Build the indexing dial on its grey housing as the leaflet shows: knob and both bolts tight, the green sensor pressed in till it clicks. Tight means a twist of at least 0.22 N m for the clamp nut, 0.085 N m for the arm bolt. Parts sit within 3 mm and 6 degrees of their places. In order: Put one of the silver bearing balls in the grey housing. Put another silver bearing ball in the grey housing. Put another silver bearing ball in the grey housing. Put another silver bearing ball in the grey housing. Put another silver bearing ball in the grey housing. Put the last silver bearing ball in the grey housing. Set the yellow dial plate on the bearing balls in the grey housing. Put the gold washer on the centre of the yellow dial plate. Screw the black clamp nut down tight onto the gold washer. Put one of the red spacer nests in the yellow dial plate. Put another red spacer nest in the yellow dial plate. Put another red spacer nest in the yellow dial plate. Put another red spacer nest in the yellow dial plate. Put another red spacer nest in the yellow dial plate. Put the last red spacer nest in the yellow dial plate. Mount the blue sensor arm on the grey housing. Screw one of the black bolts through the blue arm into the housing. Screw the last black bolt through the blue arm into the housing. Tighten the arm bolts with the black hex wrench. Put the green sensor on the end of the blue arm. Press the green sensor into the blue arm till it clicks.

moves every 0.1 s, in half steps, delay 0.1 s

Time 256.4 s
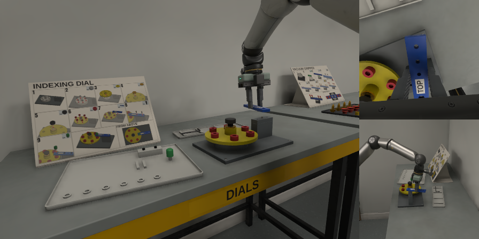C513 R575536440501599487600500508030e572456361

R488504460500600500500
R489506462500600500500
R489508464500592500500
R490508467500582500500
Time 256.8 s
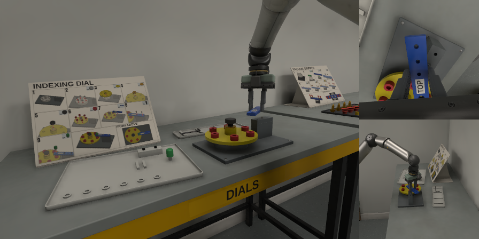C513 R572537431491599490578500437030e567453353

R493508475498564501500e477502471
R497504484498542501500
R498504492499520498500
R501500498
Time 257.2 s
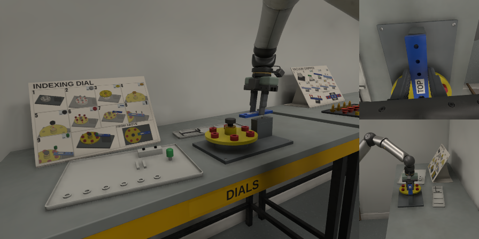C513 R571539427488599493545500411030e563453346

R500500500500500500500
hold
R500500500
R500506500
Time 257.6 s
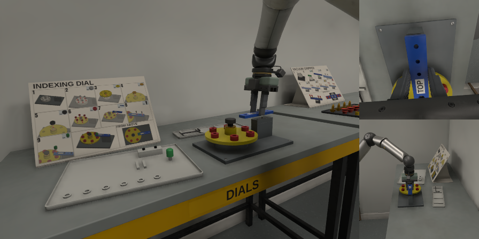C513 R571539426488599494545500410030e563453345

R500514500
R498518501
R498516501
R500510500
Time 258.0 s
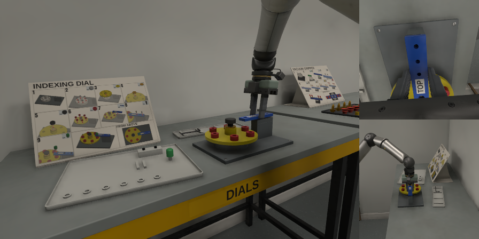C513 R571543426488599494545500411030e562454346

hold
hold
R500502500500500500510
hold
hold
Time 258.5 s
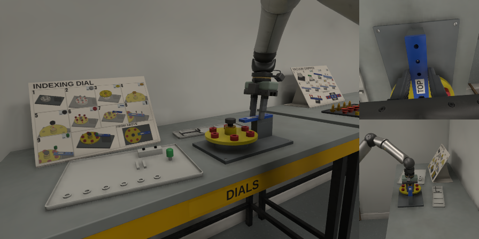C513 R571543426488599494545500411031e562454346

hold
hold
hold
R500490500
R498478499500498500500
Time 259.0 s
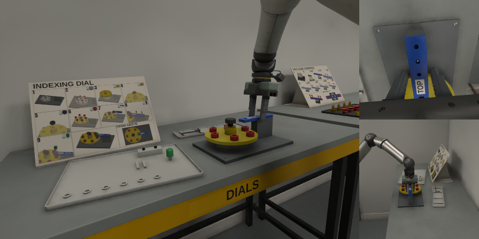C513 R571542427488599494545500411040e562454346

R480470495500488500500
R458468491501472498496
R427474486503452497500
R403482480503436497496
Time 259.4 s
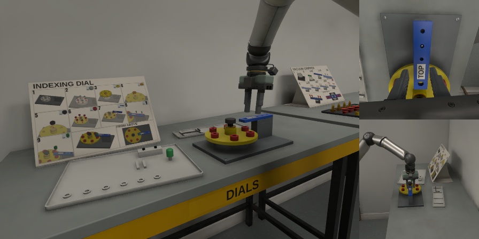C513 R562536424490599493563500422036e562452342

R389488478503428497500e479510477
R388492479503426497500
R388498479503428497500
R388502479504428499496
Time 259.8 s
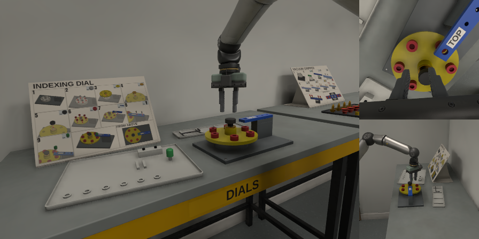C513 R540534420497600492592500460032e559454339

R386510479504426501500
R388516481504426501500
R388522481504428501500e469538501
R390526480505430503497e466544504
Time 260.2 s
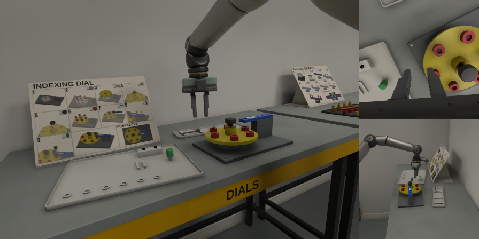C513 R516537415501600495599499516028e554459338

R390532480505430503500
R392536481505432503500
R401536483503436503500
R414532485501444504500
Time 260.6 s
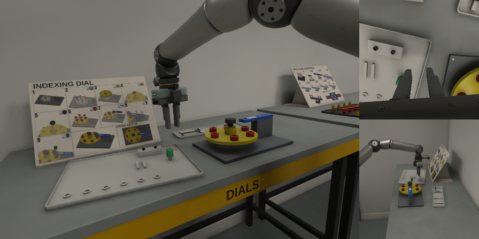C513 R491544410502600499577499564025e547470340

R436524489501458504500
R456518492501474504500
R479508498501488502500
R494502500
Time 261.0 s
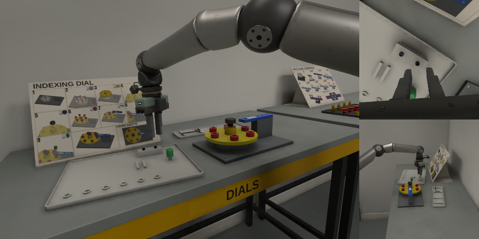C513 R479549408501600500556500583025e543481345

R500500500501500502500
hold
hold
R500508500
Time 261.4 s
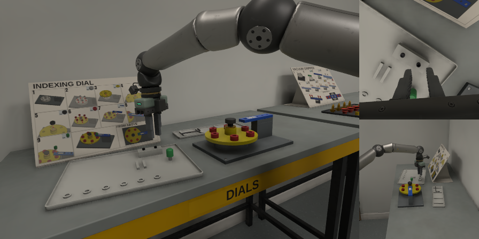C513 R479549408500600500556500583025e543480345

R500520500
R499534498
R499540498
R499534498
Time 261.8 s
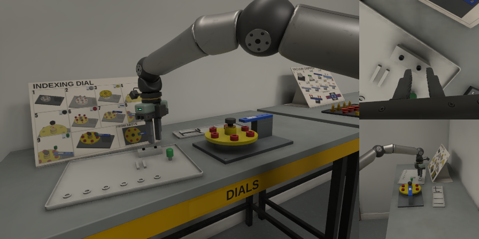C513 R479555407500600500556500583025e542482344

R500526500
R500514500
hold
hold
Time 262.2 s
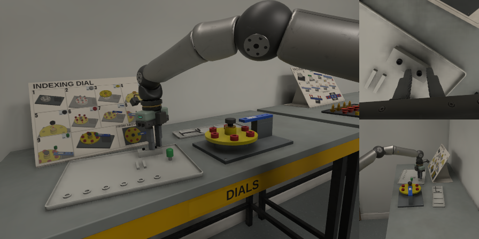C513 R479559407500600500556500583025e541483344

R500500500500500500475
hold
hold
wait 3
R500492500
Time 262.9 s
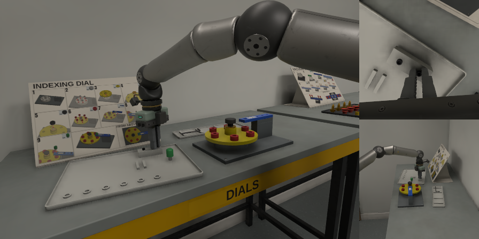C513 R479559407500600500556500583009e541483344

R500482500
R500472500
R502466501500498500500
R518458505500490500500
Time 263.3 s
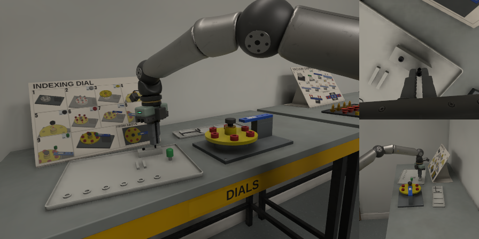C513 R479553408500600500555500583009e542481344

R538450508500480500500e515458487
R565446514499466498500
R589448520499452498500
R605452524500446500500
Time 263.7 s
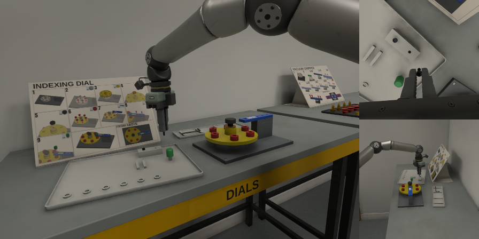C513 R489543410500600500538500593009e546473342

R609458522500442500500
R609468524499440498500
R612474526499440498500
R614478525502438499500
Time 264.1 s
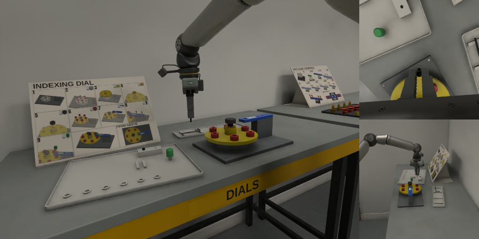C513 R513535416500600500494500600009e558456342

R613484523502438499500e559452504
R614492525499438498500e557462508
R614496527499438498500e558466514
R614496527500438500500e559468516
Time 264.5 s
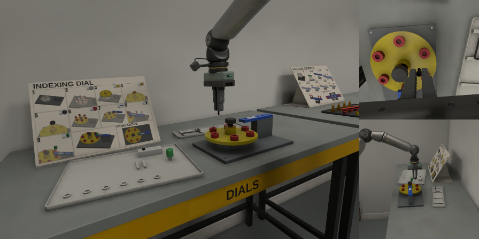C513 R541532423500600500444500583009e575443344

R616498525500438500500e559472516
R614502525500438500500e557478517
R614502525500438500500
R605504524499442498500
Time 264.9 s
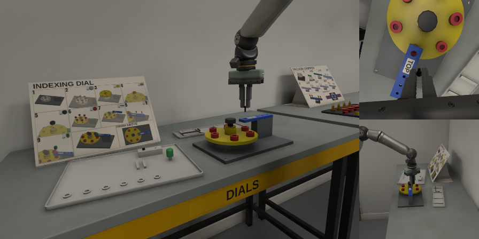C513 R567532429500600500412500548009e588437348

R591506519500450500500
R567510514500464500500
R543512510500476500500
R518508505
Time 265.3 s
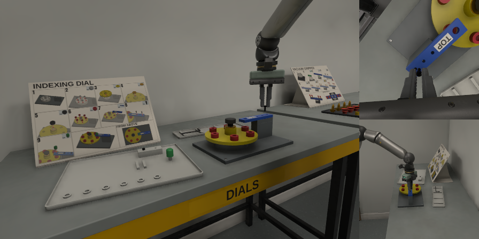C513 R581534432500600500403500523009e594436351

hold
R502500499502500499500
hold
hold
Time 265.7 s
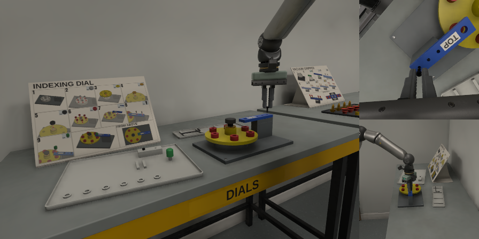C513 R583535432500600500402500520009e595436352

R499508502
R499514502
R501516502
R500516500
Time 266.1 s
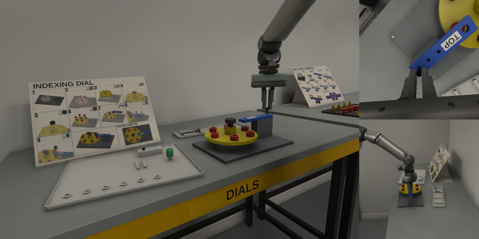C513 R583537433500600500402500520009e595437353

R500518500
R499518498
R499512498
hold
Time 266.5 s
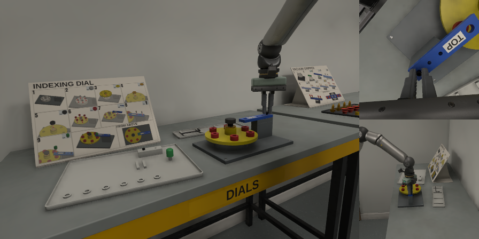C513 R583540433500600501402500520009e594438354

hold
R500504500498544501500
R500504500498590501500
R500504500500606500500
R500504500499608498500e462512492
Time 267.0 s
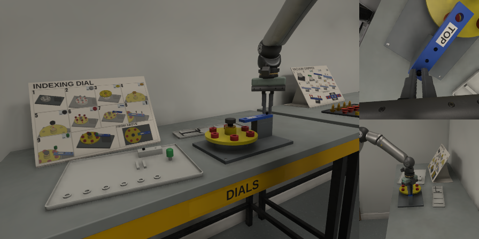C513 R583540433500600500414500550009e592438354

R498504501499606498500
R498504501500606500500
R498504501500608500500
R498504501500608500500
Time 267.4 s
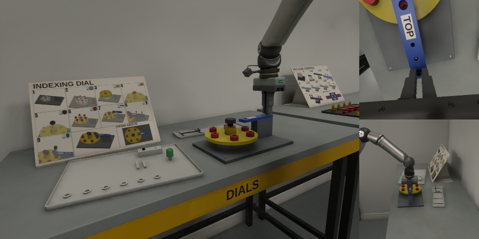C513 R583540432500600500487500599009e584441351

R499504502500608500500e458520493
R499506502500608500500
R499506502502608499500
R499506502502608499500
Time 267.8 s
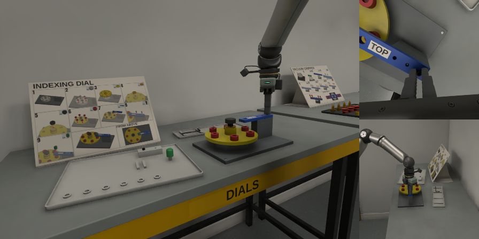C513 R583540432500600500555500584009e578444350

R499506504500608500500e458528498
R499506504500608500500
R499506504499608498500
R499506504501606498500e458534498
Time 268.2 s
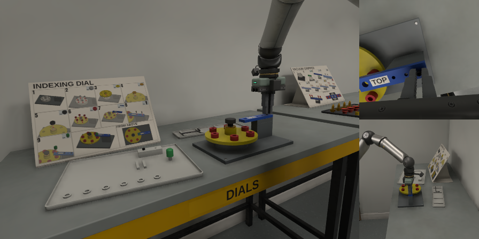C513 R583540432500600499600500508009e568451349

R501506504502606499500
R501506504502608499500e460538499
R501506504500608500500
R501506504501608498500
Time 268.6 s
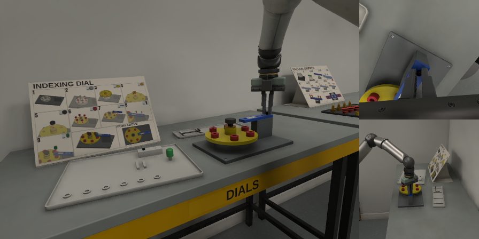C513 R582540432499600500581500442009e561456348

R503506503501608498500e465542502
R503506503499608498500
R503506503500608500500e470544505
R502506501502608499500
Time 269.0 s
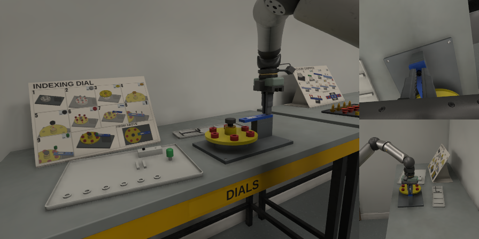C513 R582540432500600499514499401009e555464348

R502506501501608498500
R502506501499600498500e476540505
R502506501499564498500
hold
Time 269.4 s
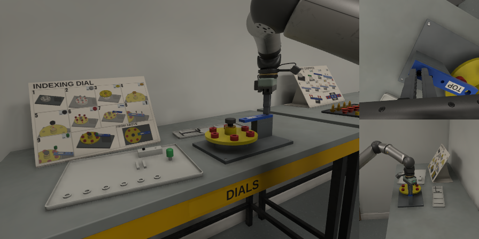C513 R582540433499600500435500424009e549473349

hold
hold
R502506499500500500510
hold
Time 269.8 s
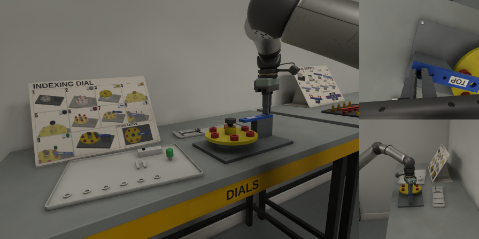C513 R582540433499600500432500427009e549473349

hold
hold
R500498500500478500500
R500498500500434500500
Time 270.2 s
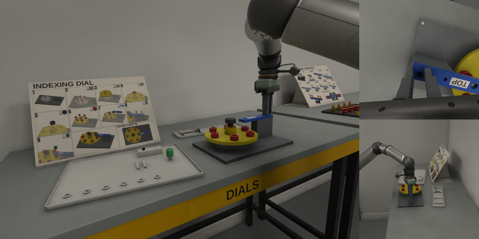C513 R583541432500600500433500426019e549473349

R500498500500404500500e518470497
R500500500500396500500
R500500500500396500500
R500498500500396500500e524466497
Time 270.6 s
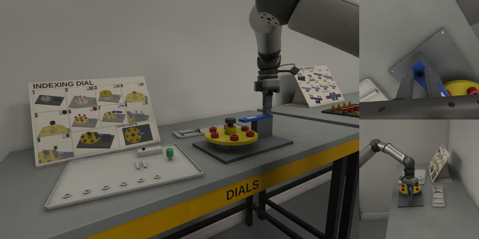C513 R583541432500600500497500400019e552467349

R500500500500396500500
R500500500500396500500
R502498499500396500500e531466499
R500500500500396500500
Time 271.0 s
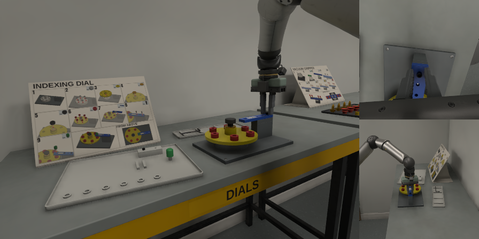C513 R583541432500600500569500428019e559459348

R498500501500396500500
R500498500500396500500e534470501
R500500500500396500500
R500502500500394500500
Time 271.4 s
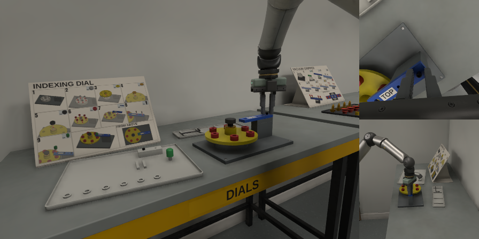C513 R582541432500600500600500509019e568451349

R502500501500396500500e535474504
R500498500500396500500
R498500501500396500500
R502500499500396500500
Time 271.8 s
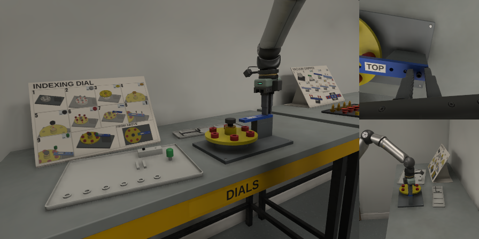C513 R582541433500600500570500571019e574446350

R500500500500396500500e530484504
R500498500500396500500
R500500500500396500500
R500500500500396500500
